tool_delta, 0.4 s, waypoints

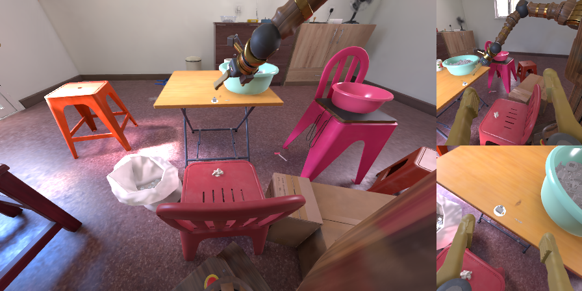R 47 178 575, -33 68 66, 90 2 43, 100. L -274 0 178, 92 7 40, 40 -23 -89, 100. Camera 792, 1 65 76, 100 -1 0

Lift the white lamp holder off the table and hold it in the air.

R519471576491484506500 L500500500500500500500
